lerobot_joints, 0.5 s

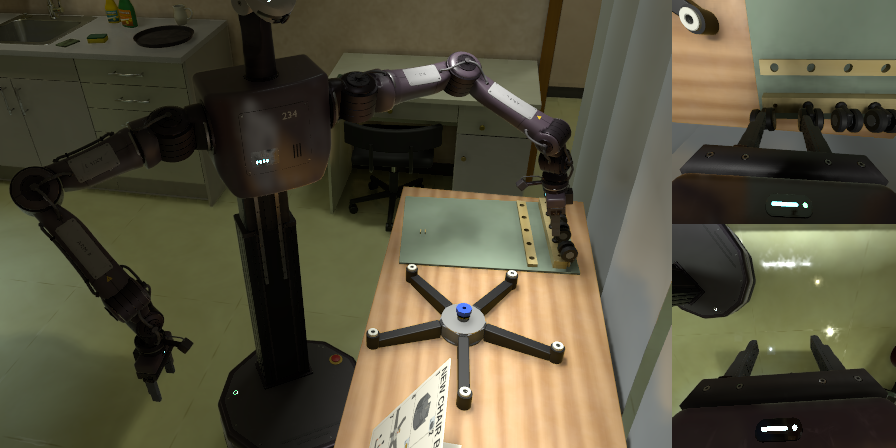R joints 68 79 -119 108 -42 -18 -128, 286 -380 2, 0 0 -100, 86 -50 0, 75. L joints 74 96 -105 66 -54 10 119, 281 735 124, 10 13 -99, -82 57 0, 51. Torso joints 828. Base. Camera 1351 -314 1127, -77 28 -58, 37 93 -4
{"right_j1.pos": 67.6, "right_j2.pos": 79.0, "right_j3.pos": -118.7, "right_j4.pos": 108.0, "right_j5.pos": -41.7, "right_j6.pos": -18.0, "right_j7.pos": -127.6, "right_grip.pos": 68, "left_j1.pos": 73.8, "left_j2.pos": 96.1, "left_j3.pos": -104.7, "left_j4.pos": 65.7, "left_j5.pos": -53.6, "left_j6.pos": 9.5, "left_j7.pos": 119.4, "left_grip.pos": 47, "t1.pos": 828.3, "forward.pos": 0.0, "left.pos": 0.0, "turn_left.pos": 0.0}

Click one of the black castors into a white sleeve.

{"right_j1.pos": 67.6, "right_j2.pos": 79.0, "right_j3.pos": -118.7, "right_j4.pos": 107.9, "right_j5.pos": -41.6, "right_j6.pos": -18.0, "right_j7.pos": -127.6, "right_grip.pos": 68, "left_j1.pos": 70.8, "left_j2.pos": 93.6, "left_j3.pos": -107.0, "left_j4.pos": 54.3, "left_j5.pos": -50.9, "left_j6.pos": 17.0, "left_j7.pos": 118.9, "left_grip.pos": 47, "t1.pos": 828.3, "forward.pos": 0.1, "left.pos": 0.1, "turn_left.pos": 0.0}
